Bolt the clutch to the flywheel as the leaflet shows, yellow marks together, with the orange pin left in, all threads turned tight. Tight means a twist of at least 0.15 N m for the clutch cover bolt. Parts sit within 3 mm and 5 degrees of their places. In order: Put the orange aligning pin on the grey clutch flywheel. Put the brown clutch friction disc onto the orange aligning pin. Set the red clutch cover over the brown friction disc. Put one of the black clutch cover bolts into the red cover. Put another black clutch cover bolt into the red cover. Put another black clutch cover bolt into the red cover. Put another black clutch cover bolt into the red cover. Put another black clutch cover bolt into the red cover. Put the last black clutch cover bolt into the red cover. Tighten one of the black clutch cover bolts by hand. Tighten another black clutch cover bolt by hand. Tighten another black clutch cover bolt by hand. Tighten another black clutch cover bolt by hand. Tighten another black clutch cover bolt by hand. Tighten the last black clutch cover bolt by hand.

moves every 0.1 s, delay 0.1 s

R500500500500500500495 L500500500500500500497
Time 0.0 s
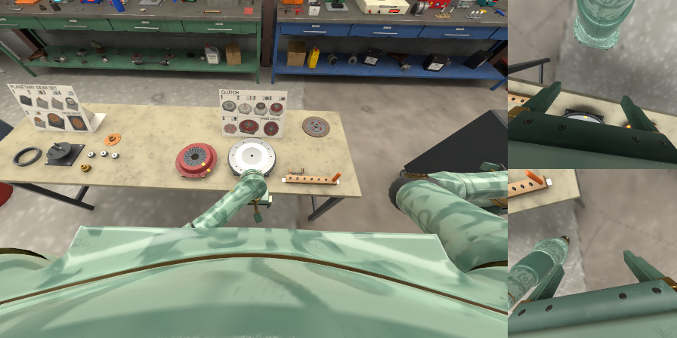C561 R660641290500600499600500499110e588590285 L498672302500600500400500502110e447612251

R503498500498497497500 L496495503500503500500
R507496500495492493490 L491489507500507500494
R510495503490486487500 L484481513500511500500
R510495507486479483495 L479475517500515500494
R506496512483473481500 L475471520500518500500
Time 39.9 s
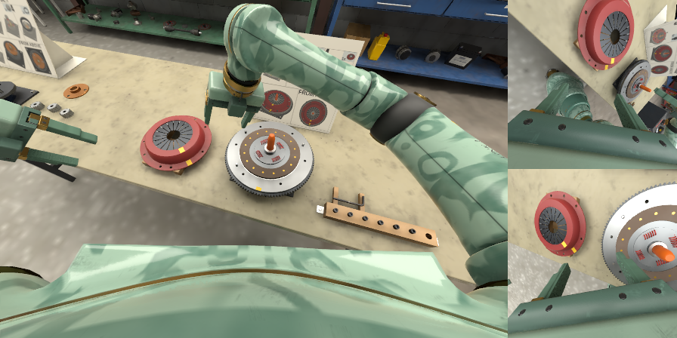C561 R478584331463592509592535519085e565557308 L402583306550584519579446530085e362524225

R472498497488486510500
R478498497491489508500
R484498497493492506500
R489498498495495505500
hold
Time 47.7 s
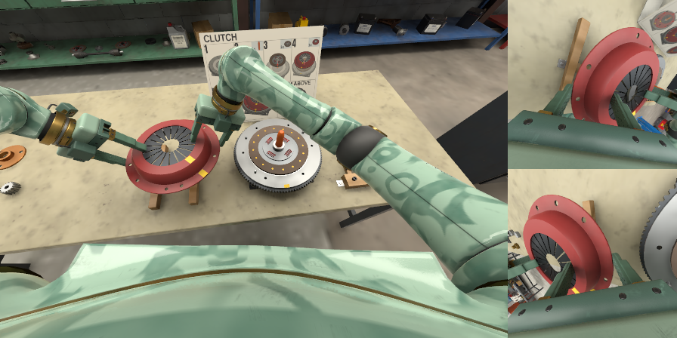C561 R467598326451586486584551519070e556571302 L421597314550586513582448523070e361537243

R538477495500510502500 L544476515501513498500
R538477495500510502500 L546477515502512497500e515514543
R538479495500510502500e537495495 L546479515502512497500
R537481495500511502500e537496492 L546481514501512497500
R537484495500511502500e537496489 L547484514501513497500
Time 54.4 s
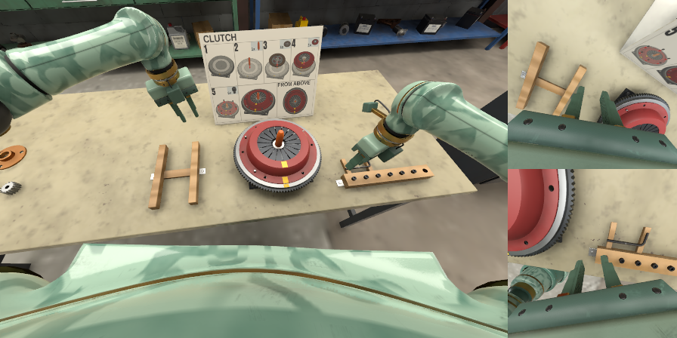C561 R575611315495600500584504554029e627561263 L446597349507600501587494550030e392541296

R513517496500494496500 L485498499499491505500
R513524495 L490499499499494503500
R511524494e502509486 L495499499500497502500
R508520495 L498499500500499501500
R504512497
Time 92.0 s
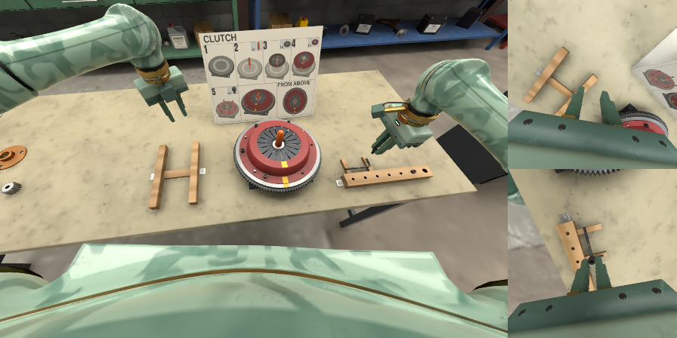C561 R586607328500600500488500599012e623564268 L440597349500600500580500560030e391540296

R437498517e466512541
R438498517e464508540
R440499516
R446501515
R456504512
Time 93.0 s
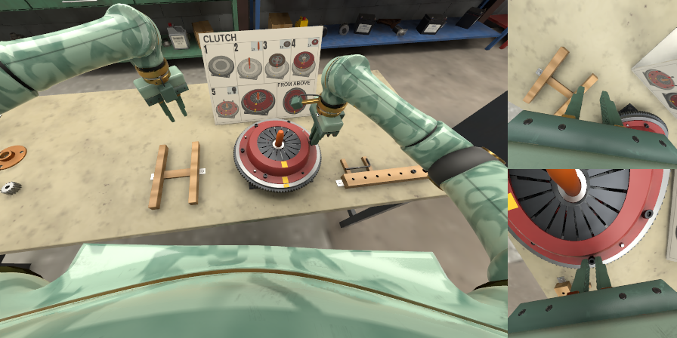C561 R547612339500600500488500599012e598572290 L440597349500600500580500560030e391540296

hold
hold
hold
R502500500
R503501501
R505502501
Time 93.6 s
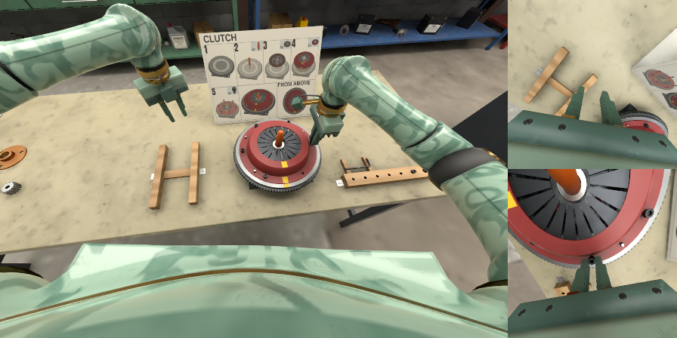C561 R548612339500600500488500599012e599572290 L440597349500600500580500560030e391540296

R505502501
R504503501e499506497
R501504500
R500505499
R500504499
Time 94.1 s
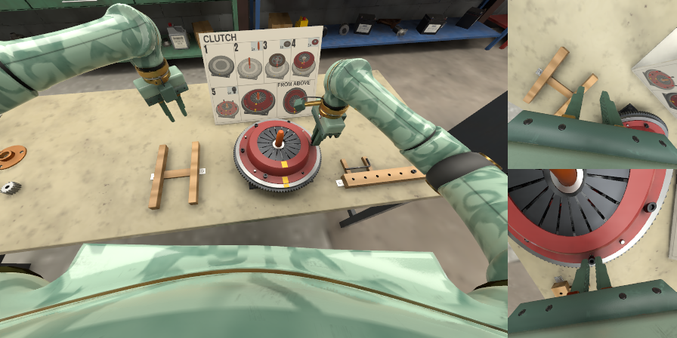C561 R549614339500600500488500599012e599574289 L440597349500600500580500560030e391540296

R500504500
R500505500
R500504500
R500499500
hold
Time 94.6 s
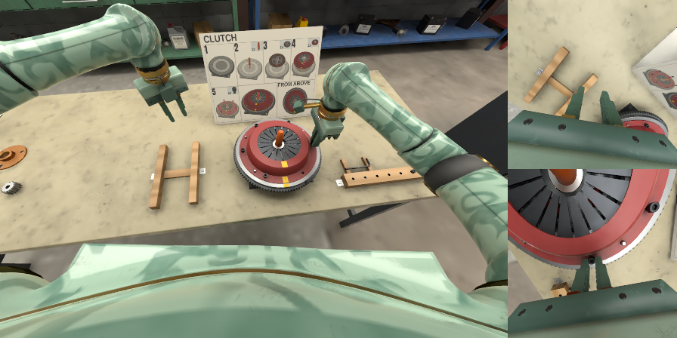C561 R549615340500600500488500599012e598575289 L440597349500600500580500560030e391540296

hold
hold
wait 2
R501500500500500500510
R501500500500500500509
hold
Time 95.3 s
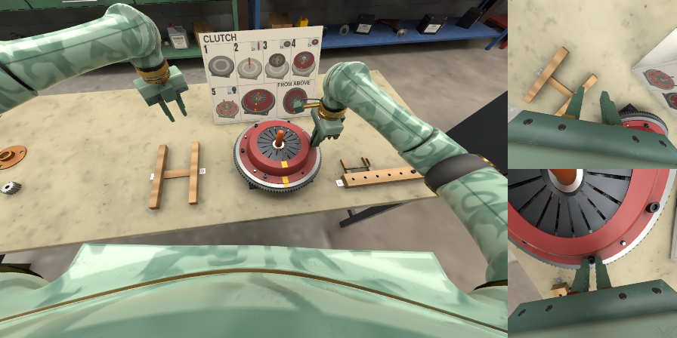C561 R549615339500600500488500599022e598575288 L440597349500600500580500560030e391540296

hold
R501493499
R503482498
R514479496500504500503
R531487491500511500500
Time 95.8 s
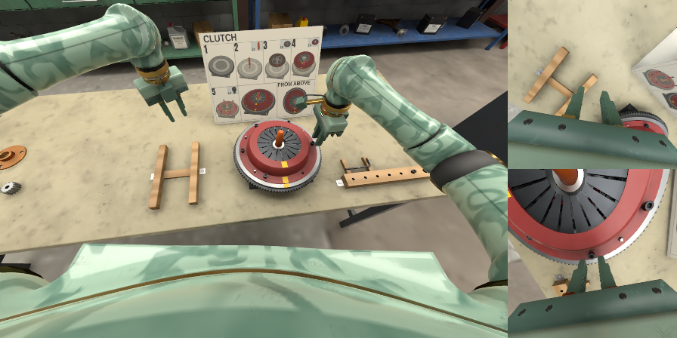C561 R552610339500600500490500599024e602571289 L440597349500600500580500560030e391540296

R547495487500517500500
R557500485500520500500e537494467
R561500484500522500504e536493463
R563501483499522500500
R563501483499522500500
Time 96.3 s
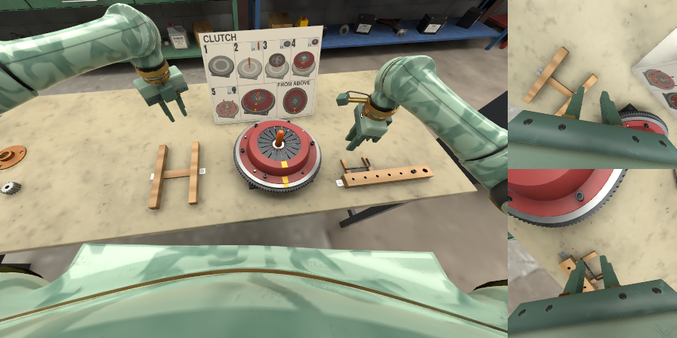C561 R580609331500600500525500597028e620566272 L440597349500600500580500560030e391540296

R563501483500522500500
R562501484500522500500
R563501484500522500500
R561505484500521500503
R561511484500522500500
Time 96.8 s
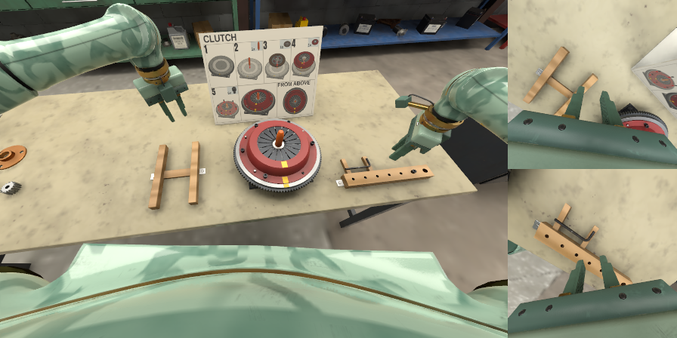C561 R610610324500600500558500582029e631558257 L440597349500600500580500560030e391540296

R555516486500520500500
R546518488500518500500
R531520491500513499500
R516521495
R504517499
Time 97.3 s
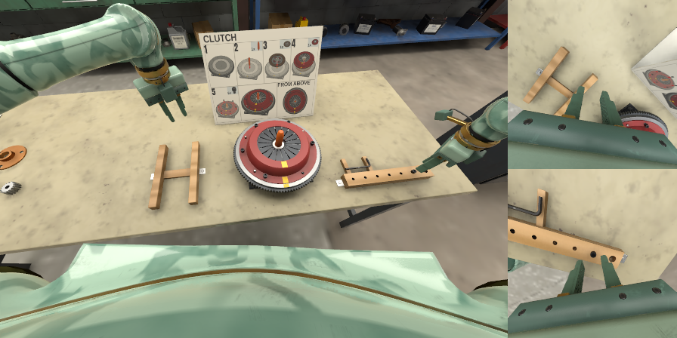C561 R634619318500600500580500560031e635552247 L440597349500600500580500560030e391540296

R500509500
hold
hold
hold
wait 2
R500505500
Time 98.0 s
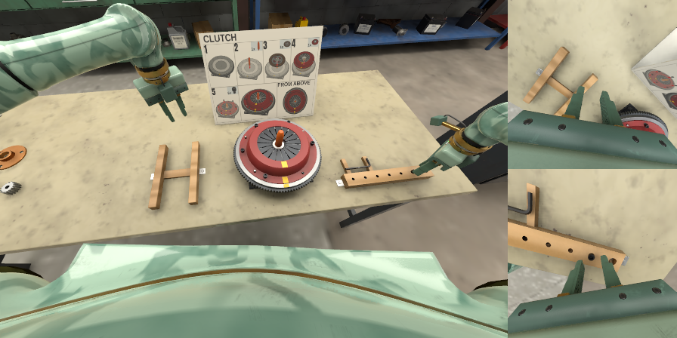C561 R634622318500600500580499560031e634553247 L440597349500600500580500560030e391540296

R500510500500500501500
R499512500
R500510500500500500469
R500505499
hold
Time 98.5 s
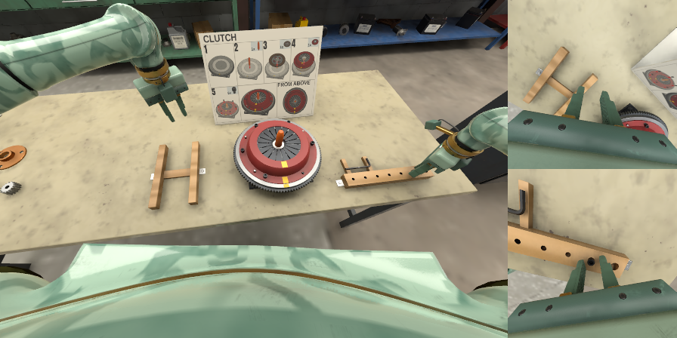C561 R634627318500600500580500560013e634556248 L440597349500600500580500560030e391540296

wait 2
R500500500
R500498500
R499487499
R498476499
R490470499
R478470499 L502500500500500500497
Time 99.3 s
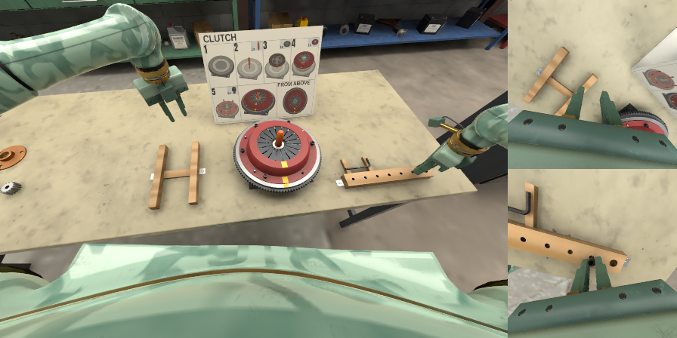C561 R633621318500600500580500560012e635552247 L440597349500600500580500560030e391540296

R462470498 L513501502500500500497
R450472497 L526503503500500500497
R441479496 L538504505
R436487495 L544505506500500500497
R434494496 L546505506
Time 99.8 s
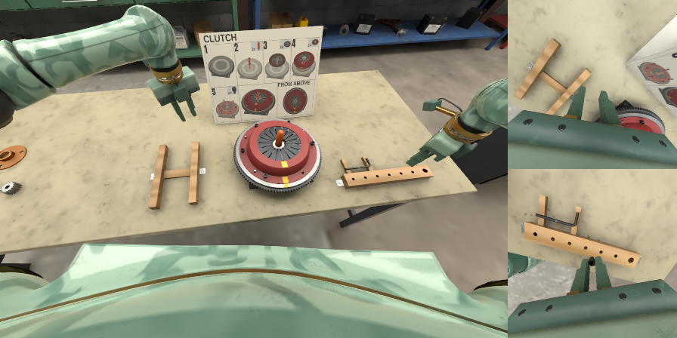C561 R610608317501600501580499560012e634551250 L452598351500600500580500560023e401540303

R433498496 L546505506
R432499496 L546505506
R433499496e478523536 L547506507501500500497
R434498496e474521540 L547505507
R433498496e470517543 L547505506
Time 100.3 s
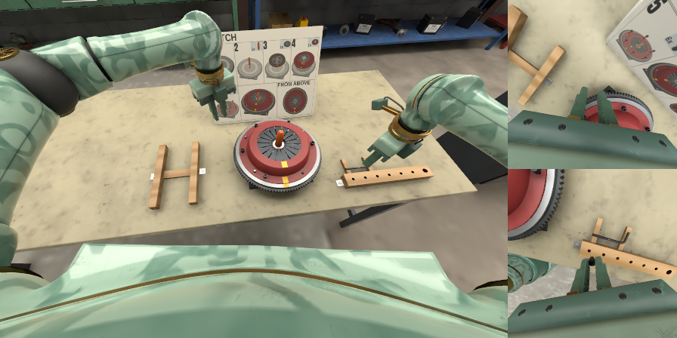C561 R579607315500600500580500560012e628560263 L474601354499600500580501560020e417542309

R433498496e466512545 L546505506
R434499496e462508544 L545506506
R440500496e461507538 L539509505
R451502496e465507529 L529513504
R469510497 L516518503
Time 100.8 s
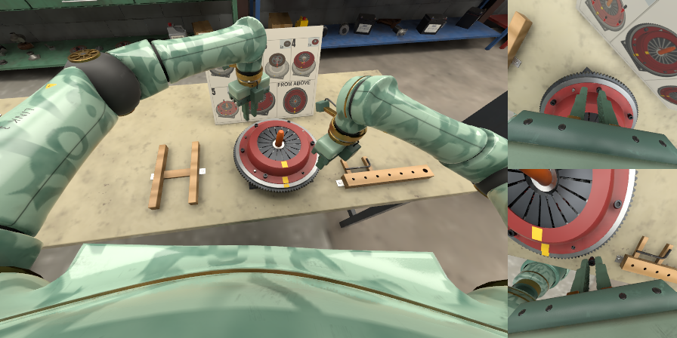C561 R545606313500600500580499560012e609566285 L497605358499600500580501560020e441544312

R486517498 L506520501
R497514499 L500513500
R500505499500500500500 L500504500
R500500500
hold
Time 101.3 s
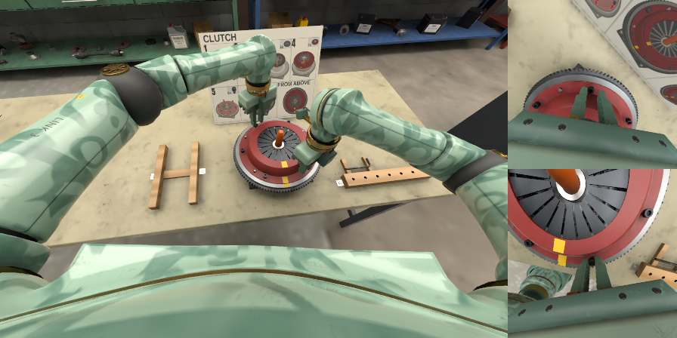C561 R536611312500600500580500560012e603571288 L501612359499600500580500560020e447548311

hold
hold
R501500498
R502501497
R502503496
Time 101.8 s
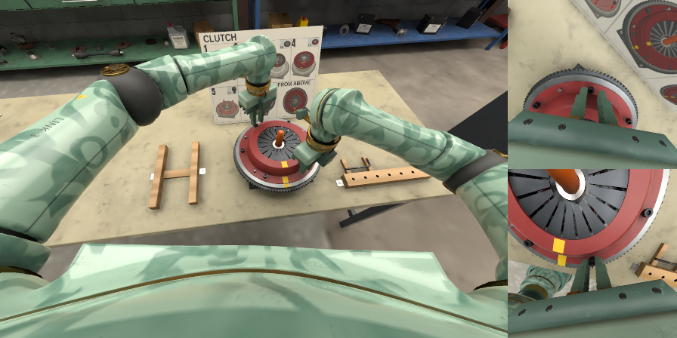C561 R537612312500600500580500560012e603571288 L501612359500600501580500560020e447548311

R502504497
R501504498
R501504499
R500504499
R500504499
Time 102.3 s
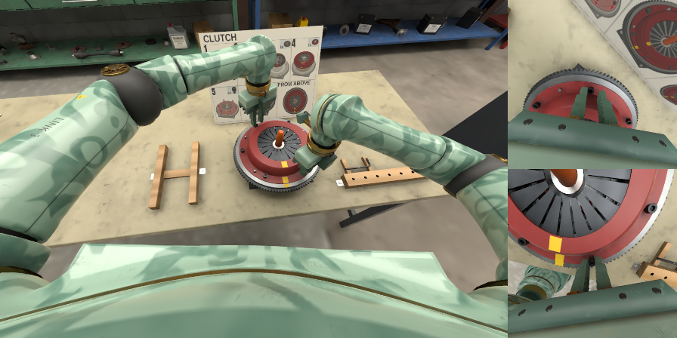C561 R537614311500600500580500560012e604572286 L501612359500600501580500560020e447548311

R500505499
R500505500
R500504499
R500499499
hold
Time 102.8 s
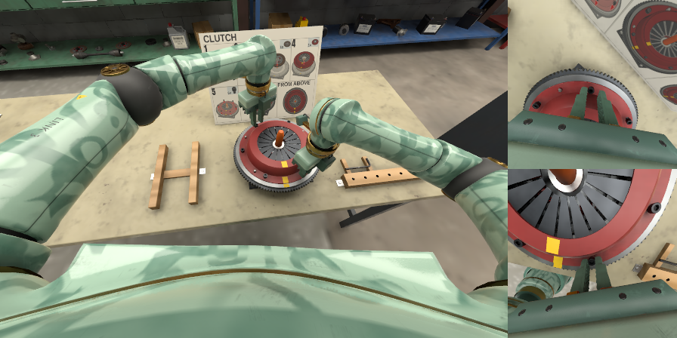C561 R537616311500600500580500560012e604573285 L501612359500600501580500560020e447548311

hold
hold
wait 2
R500500499500500500510 L497501501500496500500
R500500499500499500507 L495503501500491500500
R500499500500496500500 L495506501500487500500
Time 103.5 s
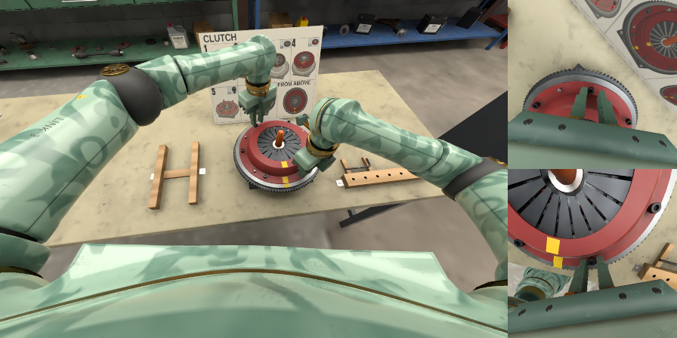C561 R537616311500600500580500560022e604573285 L501612359500600501579500562020e447548311

R501499500500491500500 L497507500500487500500
R501500500500488500500 L498507500500488500500
R501501499500487500500 L499505499500491500500
R501500499500488500500 L500502499500495500500
R501500499500491500500 L500500500
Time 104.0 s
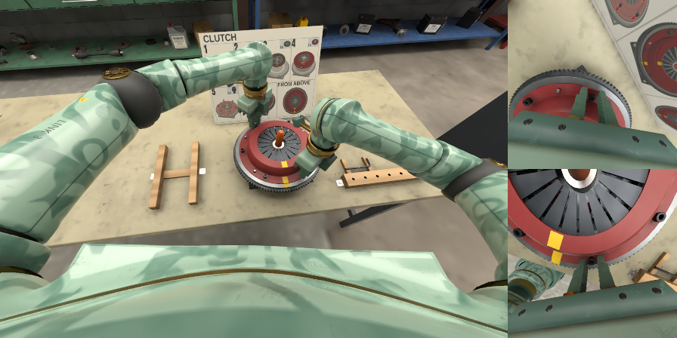C561 R538616311500600500569500572019e604574285 L499615359499600500564500577020e446550311

R500500500500495500500
R500500500
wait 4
L500499499
hold
hold
hold
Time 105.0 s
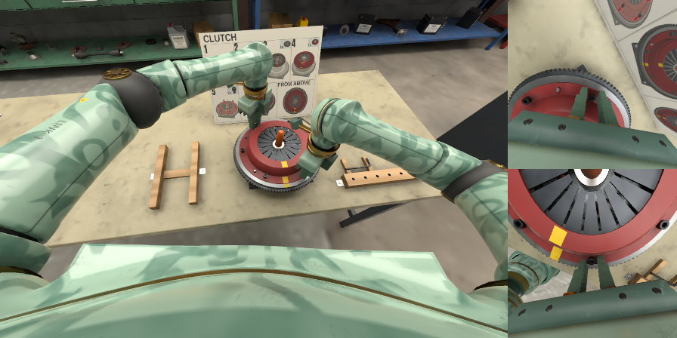C561 R538616311500600500563500578019e604574284 L500615359499600500563500578020e446550311

R500499501500476500500e497506498 L499499498500476499497
R501499502500461499491 L499499497500460499500
R500500500500491500500 L499500499500490500491
R499500498501534500494e502495502 L501500501500534500483
R498500497501557500494 L502500501500558501500
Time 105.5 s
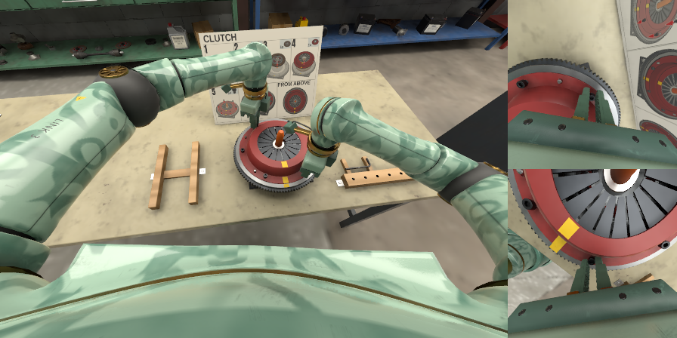C561 R538616311500600500547500588012e603576284 L499615359500600501546500589012e445549311

R497500497500562500494e503490505 L502500501500563501500
R497500498500563500500 L503500501500563500500
R497500498500554501510 L503500500500554500510
R499500499500512501503e501500500 L500500499500512500503e501498500
R502499500500466500500 L498500499500467500500
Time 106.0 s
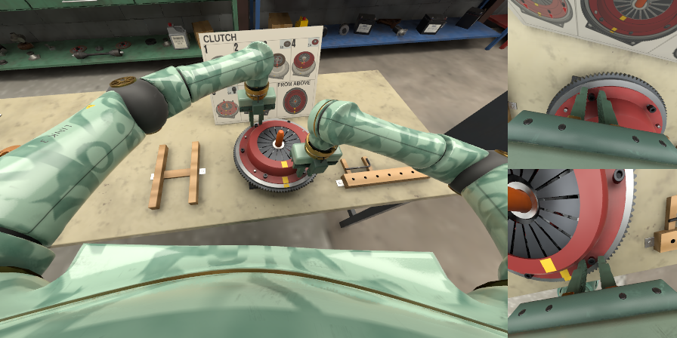C561 R537616310500600500599500513015e604570286 L501615359500600500599500513014e448552310

R503499501500442500505e498512494 L497499499500443500505
R503499502500438500503 L497499497500439499503
R502500502500438499500e496513494 L497500497500438499500
R501500502500447499492 L498499497500446500492
R500500500500488500500 L500499499500487500500
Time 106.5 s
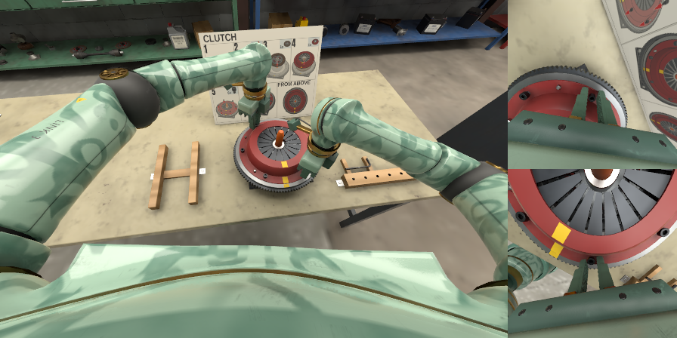C561 R538616311500600500546500589012e603575284 L499615359500600501546499589012e445550311

R499500498501533500494e502494503 L501499500500533500494
R498500497501557500494 L502499501499558500494
R497500497500563500494e502489506 L503499501499563501494e507503498
R497500498500563500500 L503499500500564501500
R497500498500555500510 L503499500500555500510
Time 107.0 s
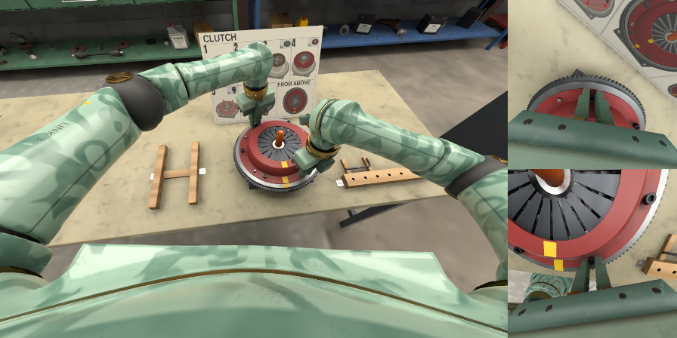C561 R537616310500600500595500530012e604571286 L500615360500600500595500531012e447551310

R499500499500513500503e500499500 L501499499500514500503
R501499500500467500500 L498499499500468500500
R503499501500442500505e499512493 L497499498500443499505
R503500502500437500503 L497500497500438499503
R502500502500437500500e496513494 L497499497500438500500e495491502
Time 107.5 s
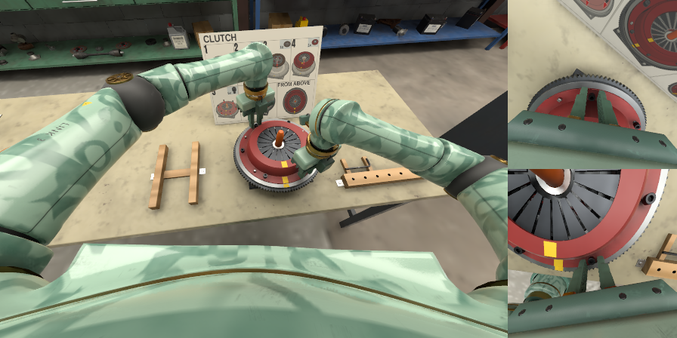C561 R538616311500600500572500569020e604574285 L500615359500600501572499569019e446551311

R502500502500446500490 L498499497500446500491
R501500500500488499500 L500499499500488500500
R499500498500533499494e501494504 L500499501499533500494
R498500497500558500494 L501499501499557500494
R498500497500563500494e503490505 L502499501500562501494
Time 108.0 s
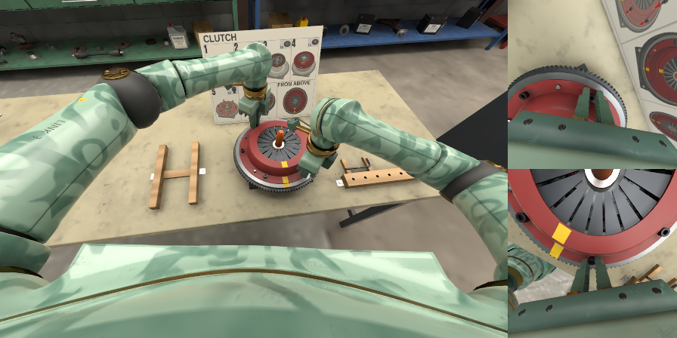C561 R538616311500600500565500576012e603575284 L500615359500600500564500576012e446550311

R497500498500562500500 L503499501501562501500
R497500498500553500510 L503499500500554500510
R499500499500512500503e500499501 L501499499500513500503e501499500
R501499500500467500503 L498499499500468500503
R503499501500443500500e499512493 L496500499500443500500
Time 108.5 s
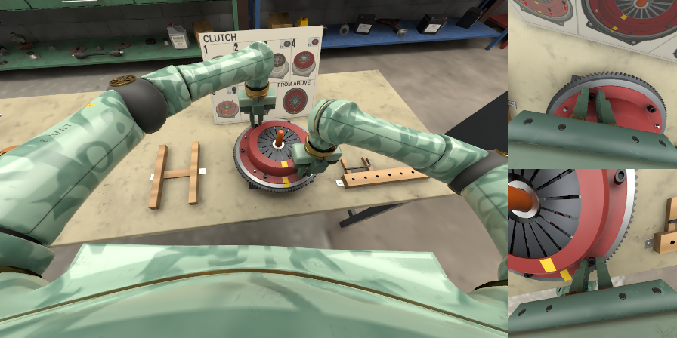C561 R537616310500600500595500531017e604571286 L500615359500600500595500531020e447552310

R503500501500438500500 L497500498500438499500
R502500502500438500500e497513494 L498499497500438499500
R501499502500446500490 L498499496500446500490
R500500500501487499500 L499499499500487500500e500496501
R499500498501533499487 L501499500500533500488
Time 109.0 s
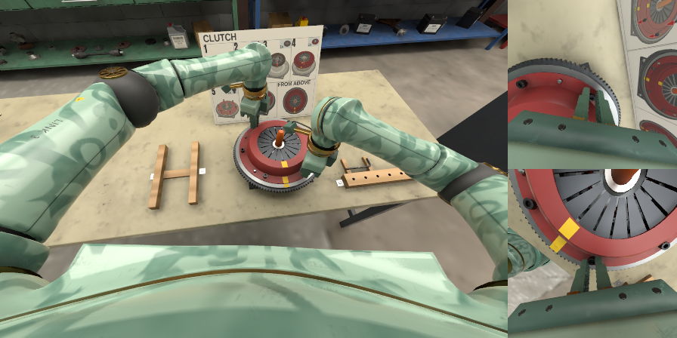C561 R538616311500600500536501593013e603576284 L499615358500600501536499593012e445549311

R498500497500557500500e503490504 L502499501500557501500
R498500497500562501500 L502499501500562501500
R497500498500563501500e502491505 L503499501500563500500
R497500498500554501510 L503499500500555500510
R499500499500512500503 L501499499500513500503
